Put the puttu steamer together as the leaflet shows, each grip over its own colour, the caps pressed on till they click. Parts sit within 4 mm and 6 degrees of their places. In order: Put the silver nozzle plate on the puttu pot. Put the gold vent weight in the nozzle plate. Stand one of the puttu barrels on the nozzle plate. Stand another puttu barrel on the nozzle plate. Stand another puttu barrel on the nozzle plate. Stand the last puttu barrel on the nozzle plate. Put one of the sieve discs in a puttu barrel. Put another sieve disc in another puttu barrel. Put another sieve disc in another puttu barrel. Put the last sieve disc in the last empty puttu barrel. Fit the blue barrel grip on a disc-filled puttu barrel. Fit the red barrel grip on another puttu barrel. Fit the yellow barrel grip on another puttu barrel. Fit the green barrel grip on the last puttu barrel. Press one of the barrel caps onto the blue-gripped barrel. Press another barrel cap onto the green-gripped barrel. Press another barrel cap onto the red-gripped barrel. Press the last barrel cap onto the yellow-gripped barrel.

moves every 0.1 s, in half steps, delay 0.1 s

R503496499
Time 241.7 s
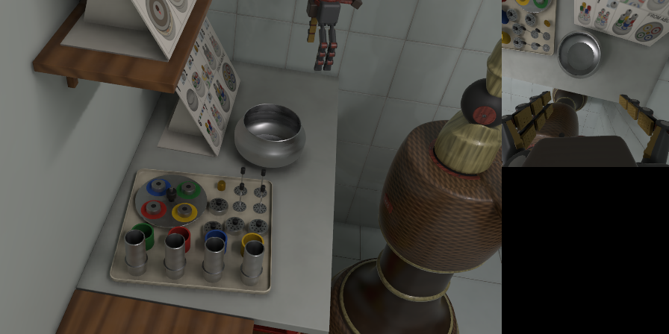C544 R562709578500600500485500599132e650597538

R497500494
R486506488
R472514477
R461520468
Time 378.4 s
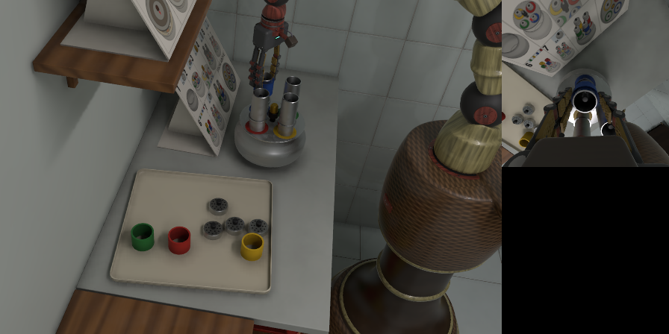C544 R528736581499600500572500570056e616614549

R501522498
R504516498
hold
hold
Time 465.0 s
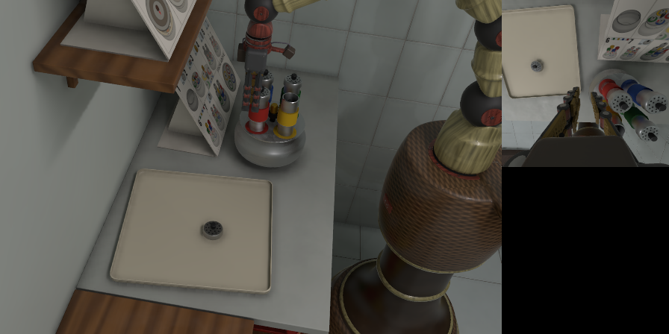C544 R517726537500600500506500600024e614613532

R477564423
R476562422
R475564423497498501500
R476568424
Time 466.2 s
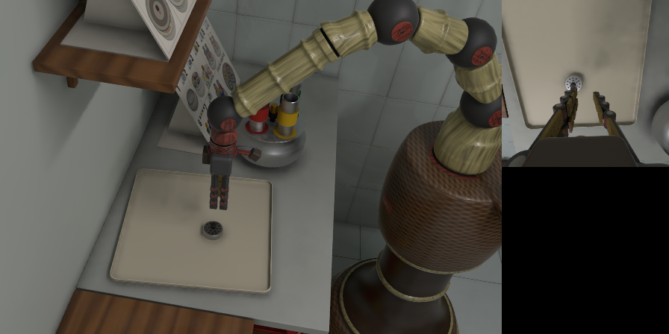C544 R501767489500600500504500600034e587641509

R492526474
R496514486
R499504495
R503500499
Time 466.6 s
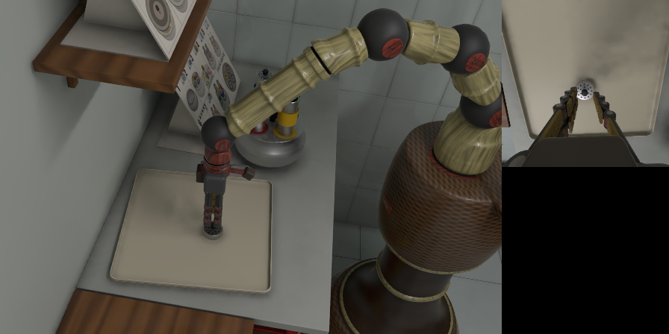C544 R498776481500600500504500600034e583647505

hold
hold
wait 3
R501496505
hold
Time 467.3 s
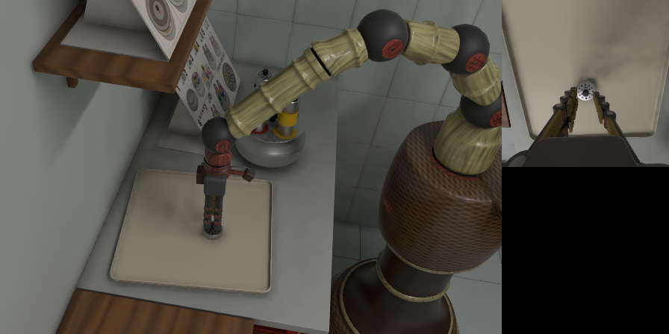C544 R498776481499600499504501600034e583647505

hold
hold
R502506504500498500492
R502516504
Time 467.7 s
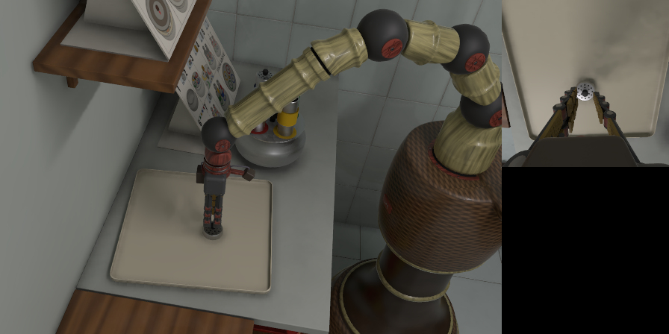C544 R498776481499600499503501600034e583647505

R502526504
R502528504
R502526504
R503518502500500500492
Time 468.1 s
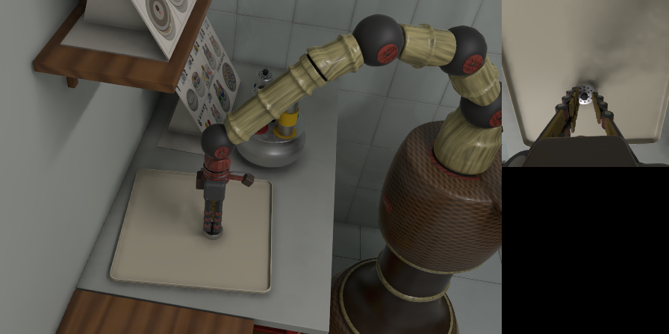C544 R498782481500600500503500600026e582650505

R502506501
hold
R501496503499500502480
hold
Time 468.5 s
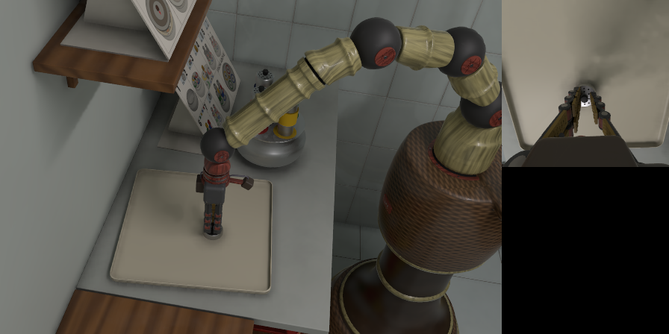C544 R498784481500600500503500600019e581652505

R503496502
hold
hold
hold
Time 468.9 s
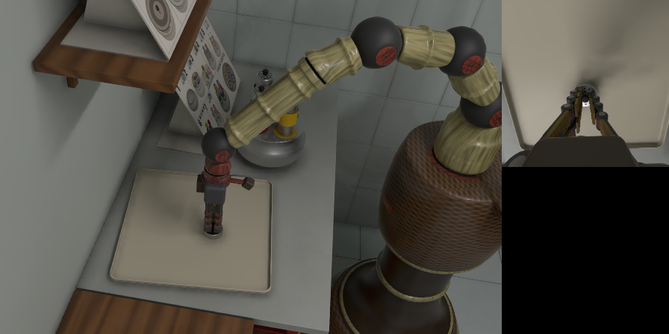C544 R498784481499600499503501600014e581652505

R501496503
hold
hold
hold
R503482502
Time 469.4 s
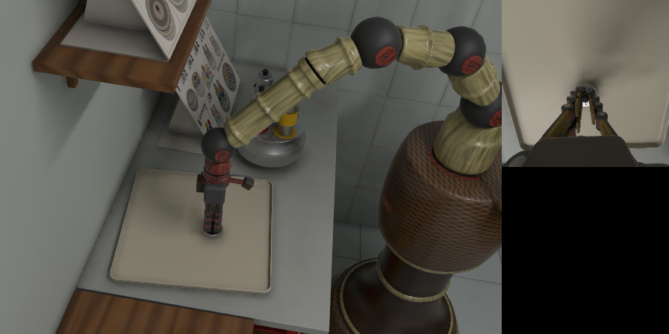C544 R498784481499600499503501600013e581652505

R504468505503500499500
R511454518
R522450531
R529438546
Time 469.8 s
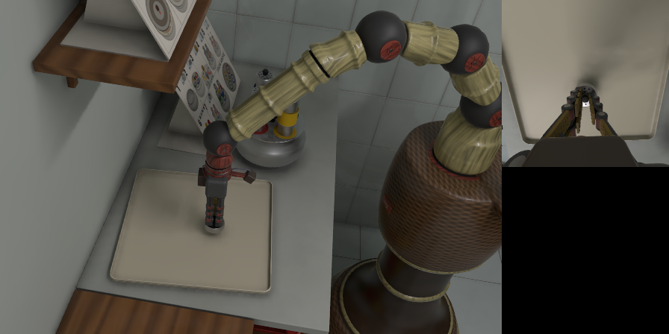C544 R499779483499600501503499600013e583648505

R535428557
R540422562
R544420564
R543418566501502498500
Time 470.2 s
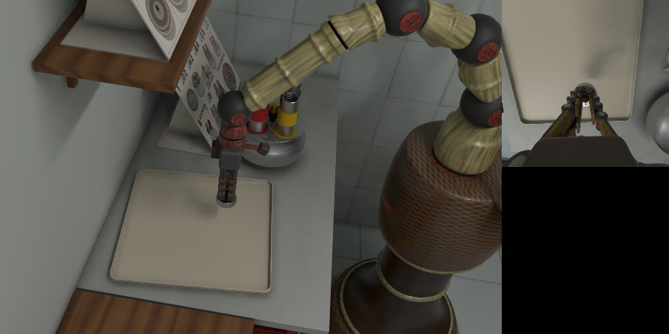C544 R505766493499600500503500600013e591635512

R540418567
R540418567499502497500
R542420568
R543420566501502498500
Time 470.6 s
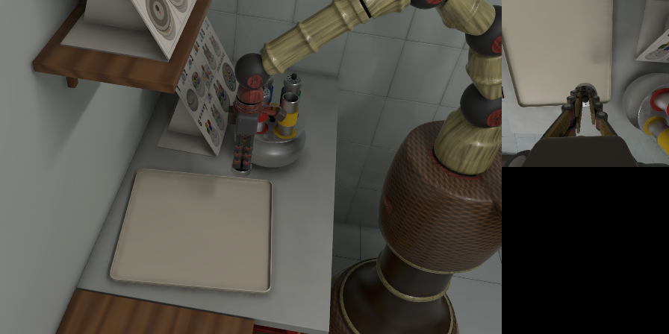C544 R515747509499600500504500600013e603622520

R544420569
R545422570501502498500
R546428572
R549432576
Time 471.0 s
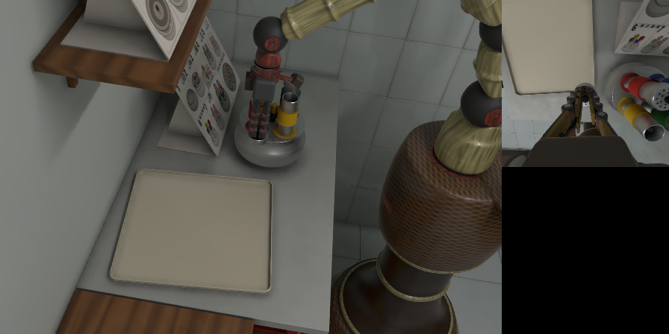C544 R523733521499600500505500600013e616612526

R551438580501502498500
R554450584
R557464586501502498500
R555480582
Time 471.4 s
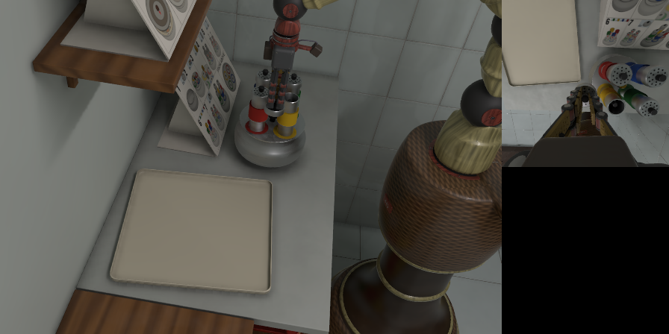C544 R535720540499600500506500600013e629605532

R550492574
R541500560
R532502546
R521506528
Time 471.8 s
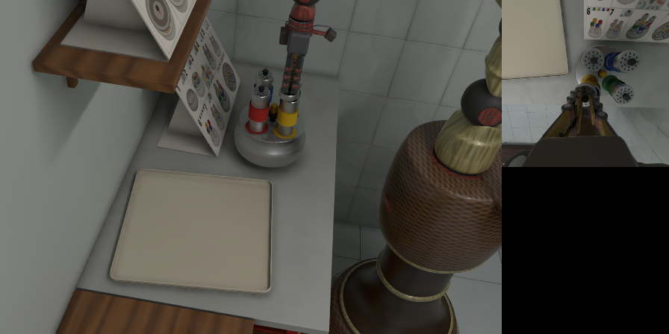C544 R544718554499600500507500600013e637603536

R511510513
R506508506
hold
hold
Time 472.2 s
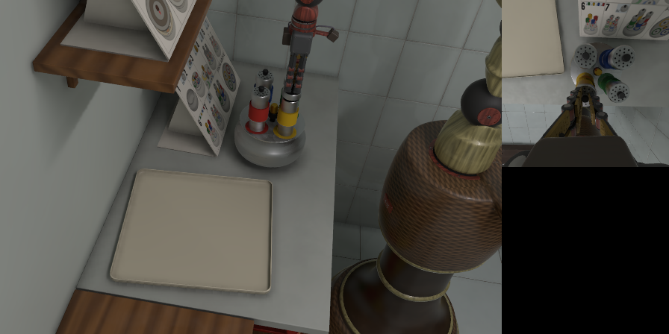C544 R546721557500600500507500600013e638603537

hold
hold
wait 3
R502498497
hold
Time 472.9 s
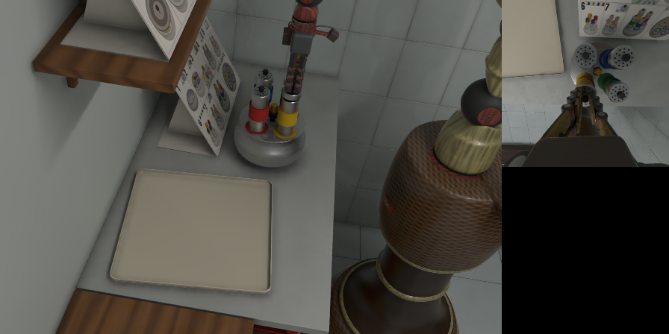C544 R546721557500600500507500600013e638603537

hold
hold
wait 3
R502502501499500502500
R502508501
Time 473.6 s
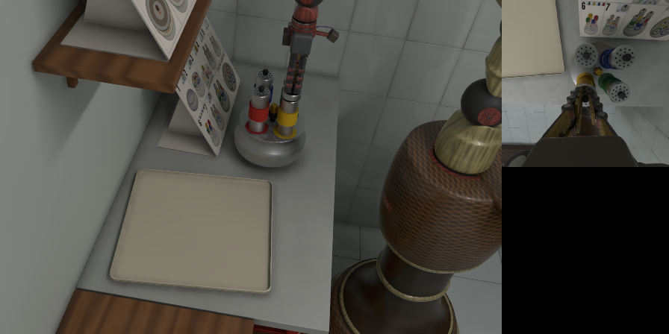C544 R546721557500600500507500600013e638603536

R503512502
R502512501
R503512499
R503512499
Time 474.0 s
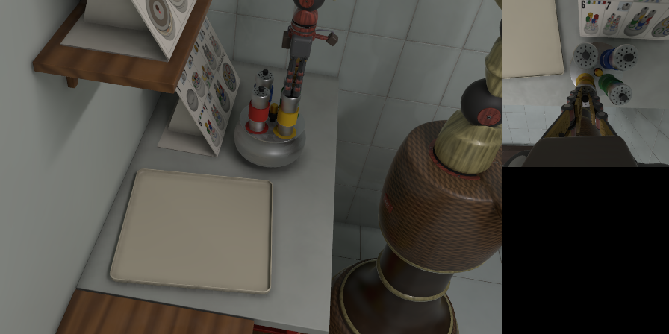C544 R546724557499600500507500600013e637603537

hold
hold
hold
hold
R503502499
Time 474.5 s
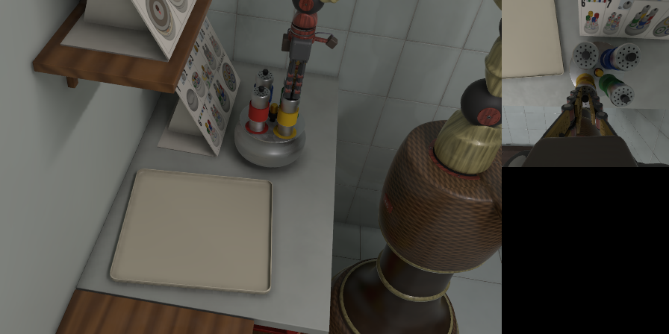C544 R546725557499600500507500600013e636604537

R503506499
R503512499
R503520499
R503528499
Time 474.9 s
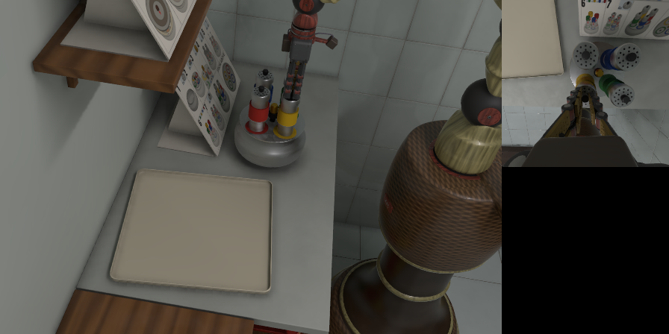C544 R546726557499600500507500600013e636604537

R503532499
R503536499
R503540499
hold
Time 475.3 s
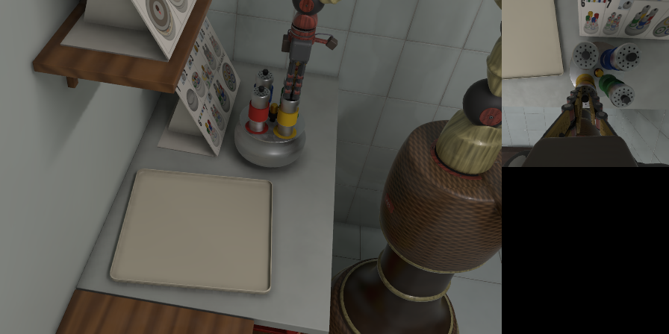C544 R546726557499600500507500600013e634605537

hold
hold
R503532499
R503526499
R503516499
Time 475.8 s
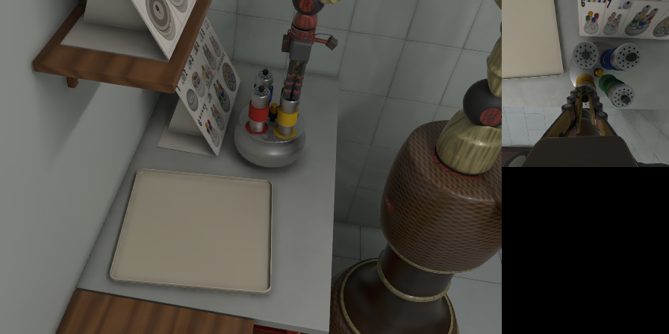C544 R546726557499600500507500600013e634605537

R503506499
R504498500
R504494500
R504492500
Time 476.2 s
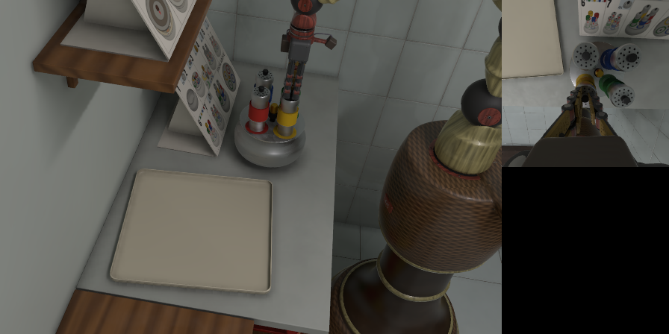C544 R546726557500600500507500600013e635604537

hold
R504494500
R504498500
R503500499
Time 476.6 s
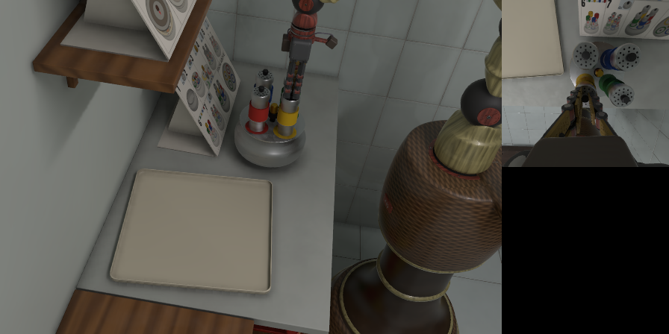C544 R546726557499600500507500600013e636604537

hold
hold
R503498499500500500511
hold
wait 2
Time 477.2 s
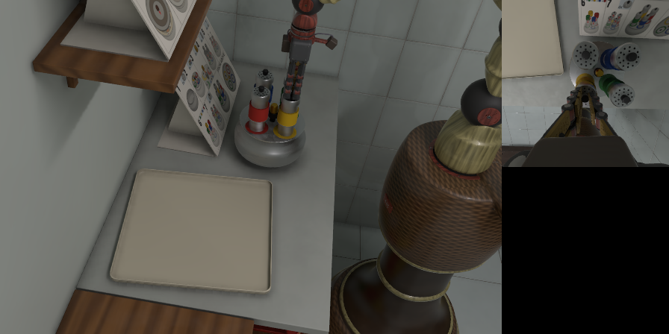C544 R546726557499600500507500600013e636604537

hold
hold
hold
hold
R503486499
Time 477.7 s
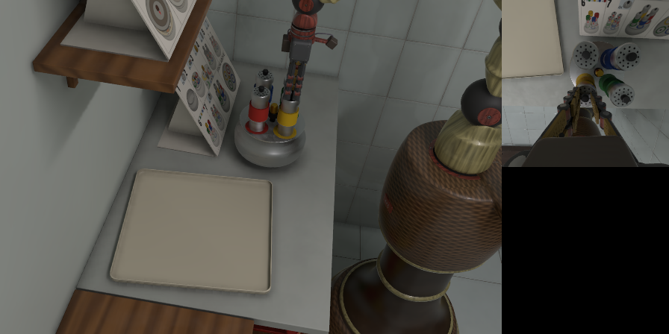C544 R546726557499600500507500600024e636604537

R506470501
R519452504
R536444505500500500540
R553440507500500500540
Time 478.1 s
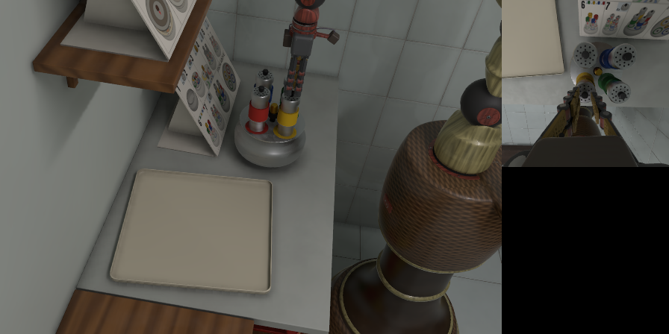C544 R547721557499600500506500600024e639602536

R568444509500500500540
R566454510500500500540
R557464509501500498540
R538476506501500498540
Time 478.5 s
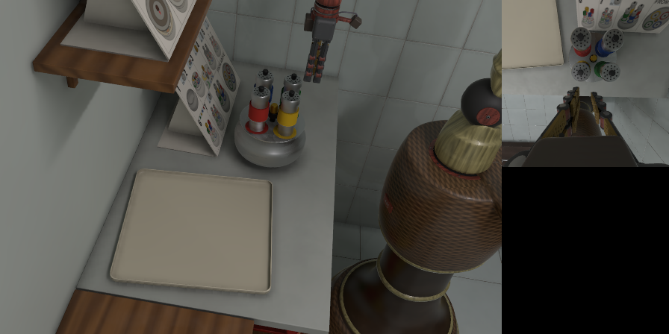C544 R560710559498600500506500600027e654598534

R525484505499500497540
R515492502499500497540
R506494501501500498540
R504496500500500500540
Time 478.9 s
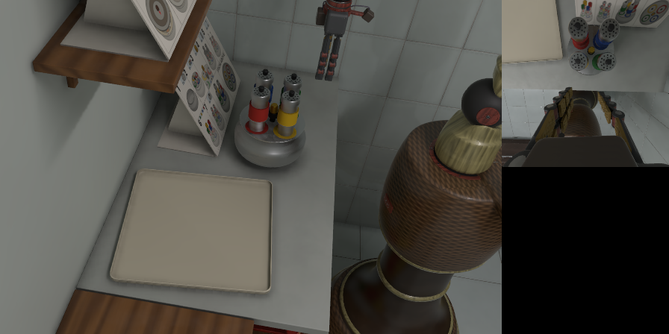C544 R566706560499600500506500600059e660597532

R502496501500500500532
hold
hold
R503498499
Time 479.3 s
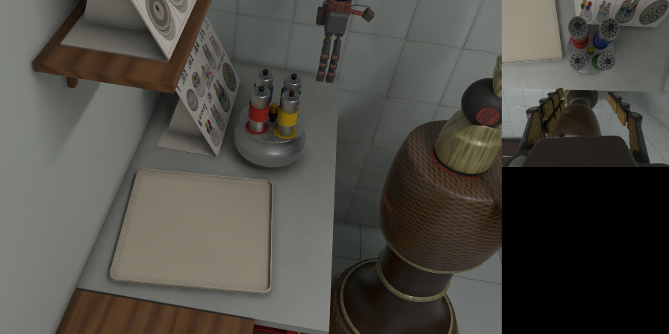C544 R566706560500600500506500600095e660597532

hold
hold
hold
hold
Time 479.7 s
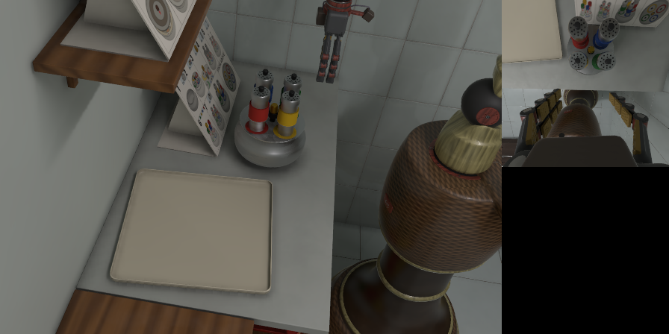C544 R566706560500600500506500600100e660597532

hold
hold
hold
hold
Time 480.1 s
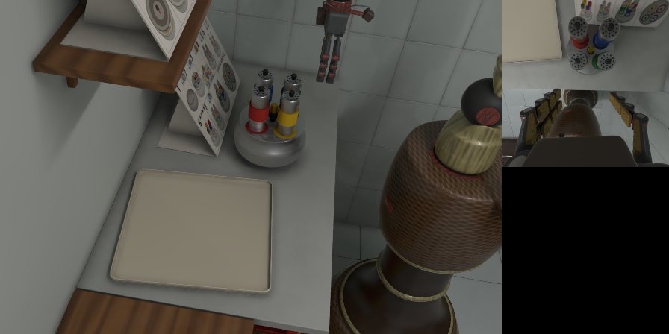C544 R566706560500600500506500600100e660597532

done
